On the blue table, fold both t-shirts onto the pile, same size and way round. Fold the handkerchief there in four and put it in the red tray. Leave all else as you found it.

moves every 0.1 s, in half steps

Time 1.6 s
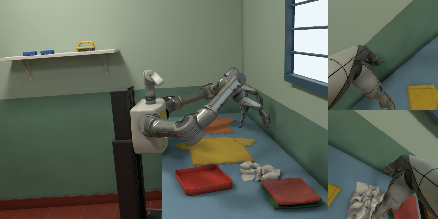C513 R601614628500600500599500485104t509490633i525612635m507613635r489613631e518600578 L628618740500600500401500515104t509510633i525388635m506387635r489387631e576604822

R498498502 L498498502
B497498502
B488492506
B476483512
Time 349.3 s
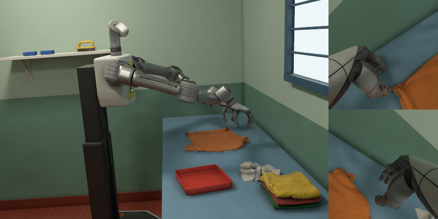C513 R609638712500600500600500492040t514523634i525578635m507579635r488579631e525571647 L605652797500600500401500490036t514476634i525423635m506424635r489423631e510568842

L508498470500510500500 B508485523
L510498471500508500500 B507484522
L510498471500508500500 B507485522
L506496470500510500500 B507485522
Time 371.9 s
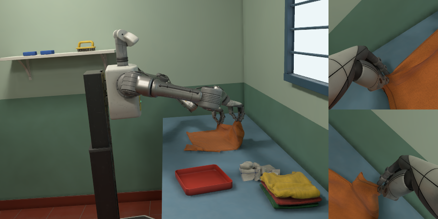C513 R603632726517598506594482528000t518547633i525560635m506558634r488555631e549577629 L588656799518598503403518483000t518454633i525439635m507438636r489444631e486581844

R472484494500496496500t501511496 L488494497t501487495i498510496
R480488495t501511496 L492496498t501487495
R486492497t501511496 L494496498500500498500t501487495
Rt501511496 Lt501487495
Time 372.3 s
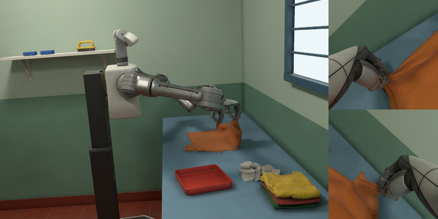C513 R599630726519598506593480530000t518547633i525560635m506558634r488554631e548577627 L586655799520598503403520483000t518454633i525438635m507438636r489444631e485582844

Rt501511496 Lt501487495
Rt501511496 Lt501487495
Rt501511496 Lt501487495
R496498498t501511496 Lt501487495
R490502497500500498500t501511496 L496498498t501487495e506494498
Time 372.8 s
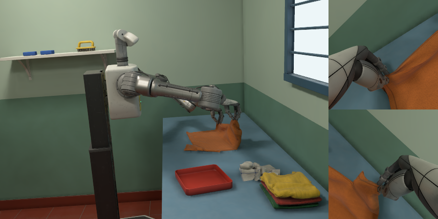C513 R598630726519598506593480530000t518547633i525561635m506558634r488554631e548577627 L586655799520598503404520483000t518454633i525438635m507438636r489444631e485582844

R484508495502498496500t501511496 L494498498502500498500t501487495
R476514493502498496500t501511495 L492498496502500496500t501487495
R468518492502498496500t501511495 L488500495500500494500t501488495
R460522494502498494500t501511495 L486500495500500494500t501488495
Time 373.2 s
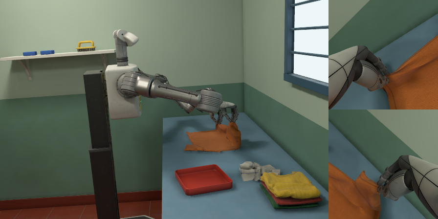C513 R593633725522597508592476531000t518547633i525560635m506558634r488554631e547580625 L585656798523597504404523483000t518454633i525438635m507438636r489444631e484582845

R456526493502498494500t501511496e489528489 L486500497502500494500t501487495
R458528492500498494500t501511496m500497499e488528491 L486502497502500492500t501487495
R458530492502498494500t501511496e488528491 L486502495500500492500t501487495
R458532492502498492500t501511496 L486506495500500494500t501487495
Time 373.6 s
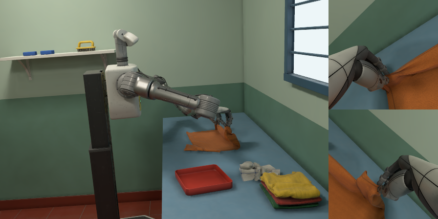C513 R585640724527596510590472532000t518547633i525560635m506558634r488554631e544586622 L582656798528596505405528483000t518454633i525438635m507438636r489444631e481585846

R460532492502498492500t501511496 L486504497502500494500t501487495
R462532494502498494500t501511496 L486504497502500494500t501487495
R462534494502498496500t501511496 L488506497500500494500t501487495
R462534494500498496500t501511495 L488508495500500494500t501487495
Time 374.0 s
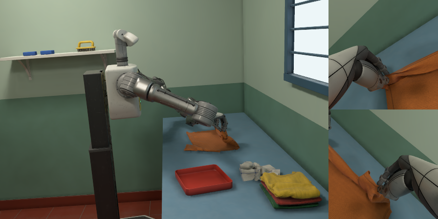C513 R577647723531594512589467533000t518547633i525560635m506558635r488554631e541594620 L580658798532595506407532483000t518454633i525438635m507438636r489444631e478588846

R464534494500498496500t501511495 L486510497500500494500t501487495
R464536494502498496500t501511495e484528495 L488510497500500494500t501487495
R464536494502498496500t501511496e484528495 L488512497502500496500t501487495
R466538494502498496500t501512496e484528497 L488512495502500496500t501487495
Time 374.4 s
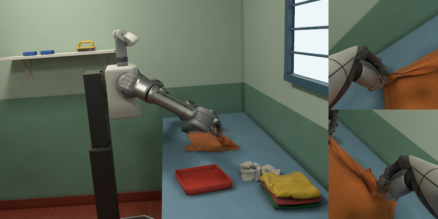C513 R570655722533593513587464534000t518546632i525560635m506557634r488554631e537601619 L578661797535593507408536484000t518454633i525438635m507438636r489444631e476591846

R468538494502498496500t501512496 L488514495500500496500t501487495
R472534494502498496500t501511496 L490512495500500494500t501487495
R476528497502498496500t501511495 L492510498t501487495
R482522497t501511495i498489496 L492508498t501487495
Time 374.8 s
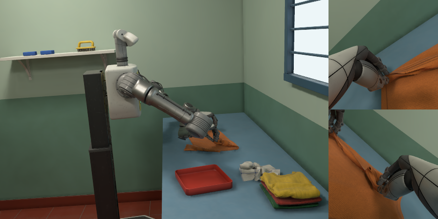C513 R565662721536592515586461534000t518547633i525560635m506558635r488554631e533607618 L576663797538592507409538484000t518454633i525438635m507438636r489444631e474594845

R486516497500498498500t501511495 L494506498500500498500t501487495
R492506498t501512496 Lt501487495
Rt501512496 Lt501488495
Rt501512496 Lt501488495
Rt501512495m500497498 Lt501487495
Rt501512495m500496498r500499500 Lt501487495
Rt501512495 Lt501487495
Rt501512495 L496498498t501487495
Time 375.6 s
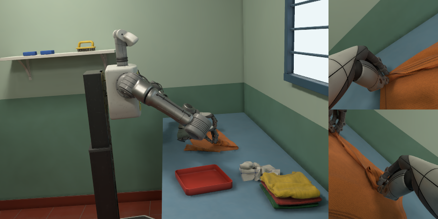C513 R564663721536592515585461535000t518547633i526560635m506558634r488554631e532609618 L576664797538592507409539484000t518454633i525439635m507438636r489444631e473595845

Rt501512495 L490498497t501487495
Rt501512495 L484498497t501487495
Rt501512495 L484496497t501487495
Rt500508497i498492497m500499499r500503500 L486496497t500491497i499507498m500504498r500498500
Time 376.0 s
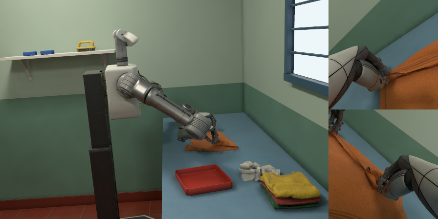C513 R564663721536592515585461535000t518547633i526560635m506558634r488553631e532609618 L574664797538592507409539484000t518454633i525439635m507438636r489444631e471595846

R496496498t498495500i499503500m500508501r500513501 L486496495t498504500i499497500m500495499r500489501
R494494498t497481501i499514500m500516501r500518500 L488496495t497518501i500487500m500487499r500482501
R492494498t496478502i500517500m500516501r500521500 L488496497t496521501i500484500m500485500r500485500
R492494498t497481501i500515500m500513500r500513499 L488496497t497519501i500486500r500490499
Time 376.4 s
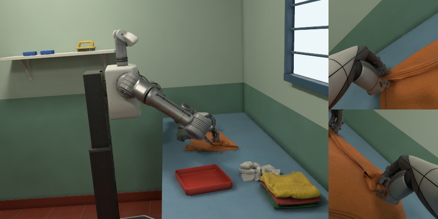C513 R563663721536592515585461535023t516532634i525571635m506571635r488570632e532609618 L571664796538592507409539484024t516468634i525428635m507427635r489429632e470595846

R492494496t499491500i500507500r500508500 L486496497t499509500i500494500r500493499e500494502
R494494496i500502500 L488496495
R494494498 L488496495
R492494498 L488496497
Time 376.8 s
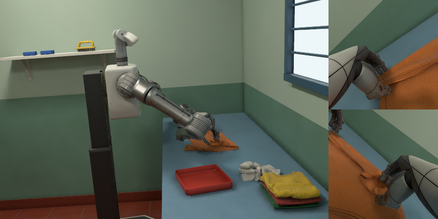C513 R562662721536592515585461535038t514524634i525578635m506577635r488578632e532609618 L569663796538592507409539484038t514476634i525422635m507422636r489422631e469594847

R492494498 L488496499
R494494498 L488496497
R494494498e506494502 L488496495
R492494498 L488494495
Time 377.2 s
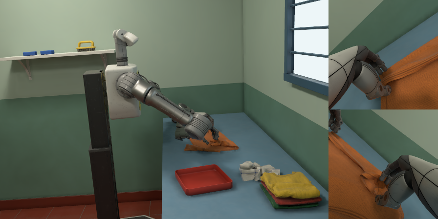C513 R560661720536592515585461535038t514524634i525578635m506577635r488578632e532608618 L567663795538592507409539484038t514477634i525422635m507422636r489422631e468594848

R492494498r500499500 L488494497
R494490498500502502500t500503500i500499500 L488492495500500502500
R492486498498506504500t500507499i500496499m500498499 L488490495500502506500
R490482497497508510500t500502500i500499500m500499500 L484482495499502510500
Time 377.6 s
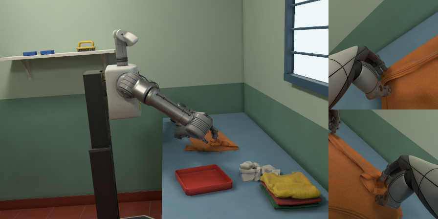C513 R559659720535593514586462533035t515526634i525577635m506577635r488577632e533608618 L565662795537593507409537484038t514477634i525422635m507422636r489422631e467593848

R486476497495512514500t500506499i500496499m500498500 L480476495497500514500m500501500
R478472497495514516500t499497501i500501501m500500501 L474472492497500516500t500498500i500501500r500501500
R470472496495518518500e510498527 L470472494497500518500t500494499i500503499m500502499
R464476494495518518500 L466474492499502518500t500499500i500501500m500501500
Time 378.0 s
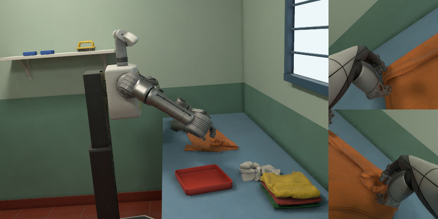C513 R555654719525596508593473525033t515527634i525576636m506576635r488577632e534608622 L559657794526596504405527484035t514475634i525423635m507423635r489423631e467586851

R458480494495520516500 L462478494499504516500t500495500i500503500m500502500e501456512
R452484493497520512500 L460480492499504514500t500502501i500499501m500499500
R450484495497520512500 L458480494499506512500m500499500
R448486495497520512500 L456484493499506512500
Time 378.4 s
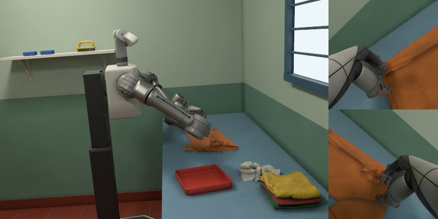C513 R545651718516599503598484512035t514525634i525576636m506576636r488577632e533612628 L551653793516599503402517487034t515474634i525424636m507424635r489423631e465578853

R446488495499520512500e486528535 L458486494497506512500
R446492501501518510500e534462542 L460492494497504510500
R454500497500518508500e581384555 L462496494500504508500
R460504494498520506500e582370565 L462502494500504506500
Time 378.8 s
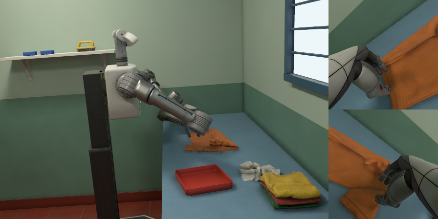C513 R534650718509600501600491499035t514525634i525576636m506576636r488577632e539605637 L542652791510600501401510490035t514475634i525423636m507423635r489423631e462573855

R460510492498524506500e556396571 L460508496500504506500
R456516493498524506500e534424572 L458510496
R458520494500522504500e518450563 L460510494500502502500
R464520494500518504500e507472553 L466514494500502504500
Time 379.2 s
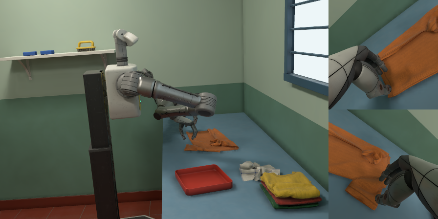C513 R526653716507600500598493482035t514525634i525576636m506576636r488577632e547589651 L534654791507600500401507492035t514475634i525423636m507423635r489423631e458573856

R474516494500514504500e502486536 L474512494
R484512497500508502500e501492522 L484508497500502502500
Re499496512 L490502497
R496500498500502500500
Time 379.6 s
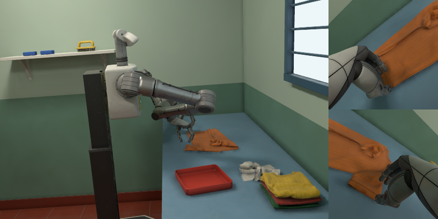C513 R522656716506600499597494476035t514525634i525576636m506576636r488577632e547587656 L530656790505600500400505493035t514475634i525423636m507423635r489423631e456573856

L498498498
hold
hold
hold
R500500500
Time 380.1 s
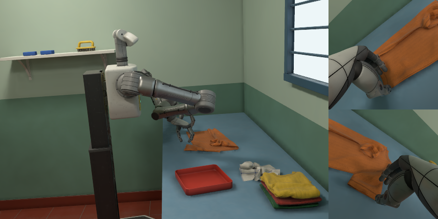C513 R522656716505600499597494475035t514525634i525576636m506576636r488577632e547587656 L530656790505600500400505493035t514475634i525423636m507423635r489423631e456573856

hold
hold
hold
R498502498500498500500t500499500i500501500m500502500r500501500 L498502498t500502500i500499500m500499500r500499500
R498508498 L498506498
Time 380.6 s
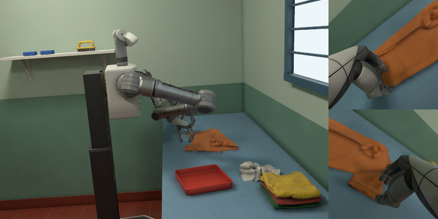C513 R522656716505600499597495476036t514525634i525577636m506577636r488577632e547587656 L530657790505600500400505493036t514475634i525423636m507423635r489422631e456573856

R498514498500498500500 L498514498
R498518500500496500500t500499500 L498518498
R496522500500496500500 L498522498
R496526500500496500500 L498524498
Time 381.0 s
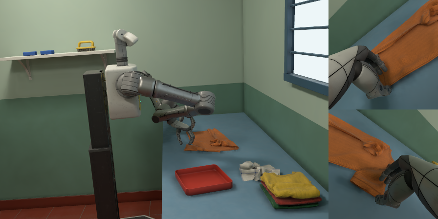C513 R522661716505600499597495478038t514524634i525577636m506578636r488578632e546589657 L530661790505600500400505493038t514476634i525423636m507422635r489422631e456576856

R498528500500496500500 L498526498
R498528500500494500500e498504504 L498526498
R496524500e500502504 L498524498
R498520500500496500500 L498520498
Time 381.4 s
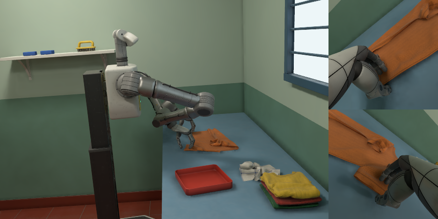C513 R522667717505600499598495481038t514524634i525577636m506578636r488578632e545591657 L530667790505600500400505493038t514476634i525423636m507422635r489422631e456581855

R498514500 L498514498
R498510498500498500500 L500510498
hold
Rt500502500i500498500m500498500r500498500 Lt500498500i500502500m500502500r500501500
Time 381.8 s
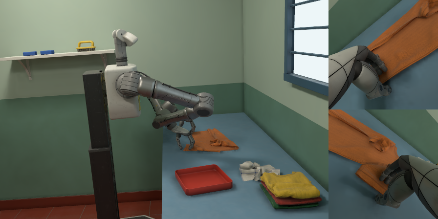C513 R521668717505600499598495483037t514525634i525577636m506578636r488578632e545591658 L530668790505600500400505493038t514477634i525423636m507422635r489422631e457582855

R502504496500500500500t500503499i500496499r500495500 L500504498t500497500i500503500m500501500r500505500
R504504496t501508499i500494499m500497499r500493500 L502504498t501492499i500506499m500502500r500507500
R506504496t501514497i499492498m500496499 L504504498502498498500t501486497i499508498m500503499
R506504496t501513498 L506504498t501485497m500504499
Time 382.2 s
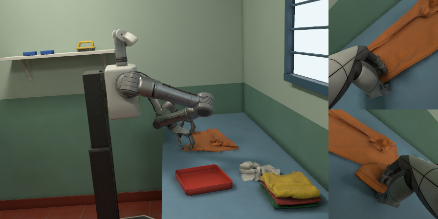C513 R522668717505600499598495483023t516533633i524570634m506574635r488571632e545591657 L531668790505600501400505493025t515469633i524430634m507425635r489429631e457582854

R506502496t501513497i499493498m500496499r500498500 L506502498500500498500t501486497i499506499m500504499r500502500
R504500496t500509498i500494499m500497500r500498500 L506500500t500490498i500506499m500504500r500502500
R504500496t500507498i500495499m500497500r500497500 L504498500t500493498i500505499m500503500r500503500
R504498496t499505499i500496500m500497500r500497500 L504498498t499495499i500504499m500503500r500504500
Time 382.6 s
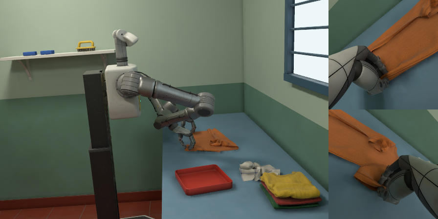C513 R524669716505600499598495483007t518543630i524564633m506569634r488569632e545591656 L532669790505600500400505493008t518457630i524436633m507431634r489431631e458583854

R504498498t499504499i500496500r500497500 L504498498t499496499i500504499m500503499r500504500
R504498498t499504499m500498500r500497500 L504498498t499496500m500503500r500503500
R504500496t499504499i500496499m500497500r500497500 L502500498t499497500i500503500r500503500
R502500496t499504499r500497500 L502500498t499497499m500502500
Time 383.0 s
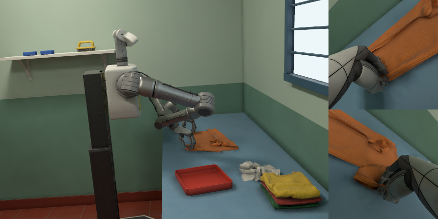C513 R525669716505600499598495483001t518546630i524561633m506566633r488565632e546590656 L533669790506600501400506493002t518455631i524439633m507434633r489435631e458583854

R502500496t499504499i499496499m500498500r500497500 L502498498t499496499i499504500m500502500r500503500
R502500498t499504499m500498500 L502500498t499495498m500502500
R502500498t499505499i499495499r500498500 L504500498t499495499i500504499m500502500r500502500e510496499
R502500498t499505499 Lt499494498i500504499m500502500r500502500
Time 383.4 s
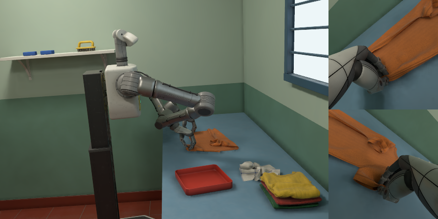C513 R526669716505600499598495483000t518546631i524561634m506563633r489562632e546590655 L534669790506600500400506493000t518455631i524440634m507437633r489438631e459583854

Rt499506499m500499500r500498500 Lt500494498
Rt500506498i500494498m500498500 Lt500493498i499505499m500502500r500502500
Rt500506498r500498500 Lt500493498
Rt500507498i499493498m500498500 Lt500493498m500502500
Rt500507498 Lt500492497i499506498m500502500r500502500
Rt500507497r500499500 Lt500492497
Rt500508497i499492498m500498500r500498500 Lt500492497m500502499
Rt500508497 Lt500491497
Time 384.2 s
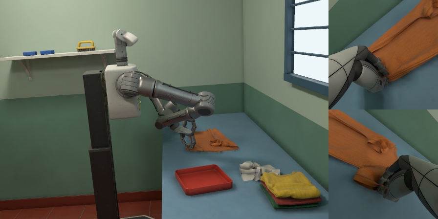C513 R526668716505600499598495483000t518546632i524560635m506561634r489558632e546590655 L534668790506600500400506493000t518455632i524440634m507439634r489442631e459582854

Rt500508497 Lt500491497
R498502498t500509496i499492497m500498499r500499500 Lt500491497
Rt500510496 Lt500491497i500507498m500502500
Rt500510496 Lt500491497
R500496498500498502500t500510497 L500498500t500491497r500501500
R502490498t500510497 L502496498500500502500t500490496m500503499
R508478498502496504500t500510496e511472491 L504490498500500504500t500490496i498507497
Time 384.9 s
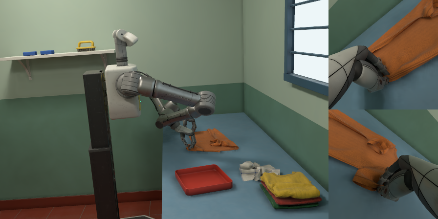C513 R526667716504600499599496484000t518547632i525560635m506560634r489557632e546589654 L535668790505600500400505493000t518455632i525441635m507439634r489443631e460582854

R510468499502494506500t500510496i499491497m500498499r500499500 L506484498502498506500t500490496r500501500
R516460499502494506500t500510496 L506480498502498508500t500490496
R518456501502494508500t500510496 L508478498500498508500t500490496
R524456499502492508500t500510497m500498500 L508478500500498508500t500490496
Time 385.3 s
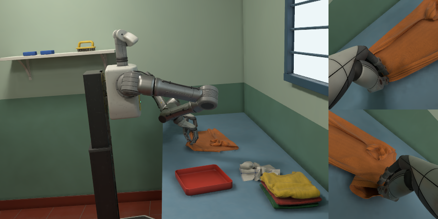C513 R530659717499600500599501489000t518547632i525560635m506560634r489556632e549581650 L536664791499600500400499492000t518454632i524440634m507440634r489443631e462579854

R524458501502492508500t500510497e512450475 L510478501500498508500t500490496
R528458502502492508500t500510496e512444475 L510480501500498508500t500490496
R530458502502492508500t500510496i498490497m500497499r500499500 L510480501500498508500t500490496
R532458502502492506500t500510496 L510480499500498506500t500490496
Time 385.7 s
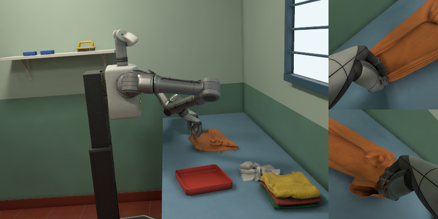C513 R536650718493600500600507495000t518547632i525560635m506559634r489556632e552570645 L539661791493600499401493490000t518454632i524440634m507440634r489443631e466574854

R536458502500492506500t500511496 L510480499500498506500t500490496
R538460502500492508500t501511496i498490496m500497499r500499500 L510482499500498508500t500490496
R540462504502490508500t501512495 L512482501502498508500t500490496
R540468504502490506500t501512495e501458480 L512484501502498508500t500490496
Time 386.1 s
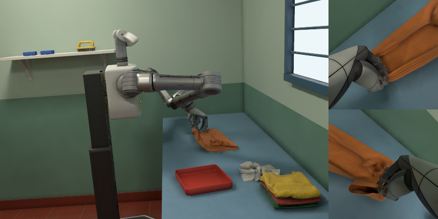C513 R545642719487599500599513501000t518546633i525559635m506559634r489555632e552561639 L541657791488599499401488489000t518454632i524440634m507440634r489443631e469571854

R542472502502492506500t501512495 L512486499500498508500t500490496e520484495
R542478502500492508500t501512496 L512490499500498506500t500490496
R542486504502492508500t501512496 L514492501500500506500t500490496
R542498504502490508500t501512496 L514500501499500510500t500490496
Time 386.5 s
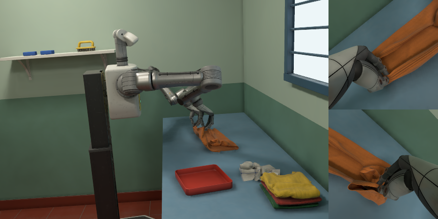C513 R553639720481598499598519507000t518547633i525560636m506559634r489555632e552554636 L544656792482598498402482488000t518454632i524440634m507440634r489443631e472568853

R544504505499490510500t501512495i498489496r500499500 L516498501499498512500t500490496
R544514505499488512500t501512495m500496498 L518500501499498512500t500490496
R544520505499488510500t501512495 L518502503499498510500t500490496
R544524505499488510500t501512495 L520502503499498510500t500490496
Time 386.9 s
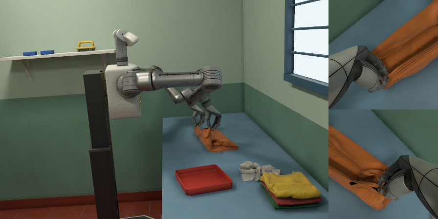C513 R563642722473596495595527516000t518547633i526560636m507559634r489554632e552554635 L548656793474596497404474487000t518454632i524440634m507440634r489443631e477567851

R544526505499488510500t501512495 L520504501499500512500t500490496
R542526504499490510500t501512495 L520504501499500512500t500490496
R540526504499490510500t501512495 L520506501499498510500t500490496
R540526504499490510500t501512495e503514524 L518508501499498510500t500490496
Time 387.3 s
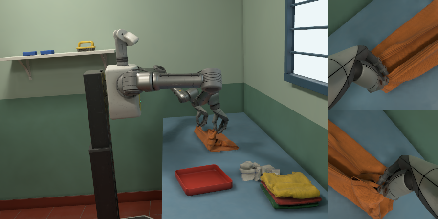C513 R572649723466594492591535523000t518547633i526559636m507559634r489554632e552557638 L552658793466594496407465487000t518454632i524440634m507440634r489443631e483567848

R538528504497490510500t501512495e502514530 L516510501499498510500t500490496e527500486
R536530504498492508500t501512495e502518532 L516514501499498510500t500490496e531502482
R534532506498492508500t501512495 L518516501499498510500t500490496
R530530504498492508500t501512495 L516518501498500508500t500490496
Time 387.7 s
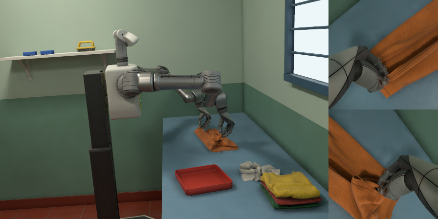C513 R580655724459590487586543528000t518547633i526559636m507559634r489554632e553560644 L556661794458591494410458486000t518454632i524440634m507440634r489443631e489567845

R526526502500494506500t501512495 L514516501500500506500t500490496
R520522501500496504500t501512495 L508514498500498506500t500490496
R512516501500496502500t501512495 L504510498t500490496
R506506500t501512495 L502504500t500490496
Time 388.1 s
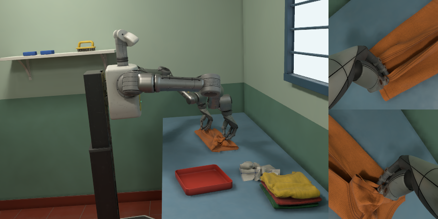C513 R584660725457589485583546531000t518547633i526559636m507559634r489554632e552565649 L557665794455589493412455486000t518454632i524440634m507440634r489443631e492569843

Rt501512495 Lt500490496
Rt501512495 Lt500490496
Rt501512495 Lt500490496
Rt501512495 Lt500490496
Rt501512495 Lt500490496
Rt500510496i497491497m500498499r500501500 L500496498t500492497i499507498m499502500r500499500
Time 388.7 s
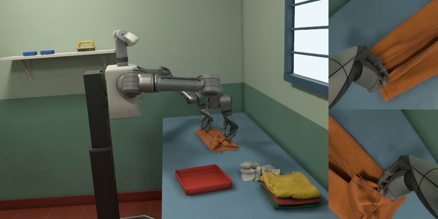C513 R584660725457589485584545531000t518547633i526559636m507559634r489554632e552565649 L558665794455589493412455486000t518454632i524440634m507440634r489443631e492569843

R500496498t499500499i498499499m500504500r500508500 L502494498t499501500i500499500m500496501r500493501
R504492498t497486501i499511500m500513501r500518500 L502490498t497514502i501489501m500488501r500490500
R506490498t497480501i500516499m500516501r500520500 L502490498t497519502i501484501m500485501r500486500
R504490498t497480502i500516500m500513501 L504490498t497518502
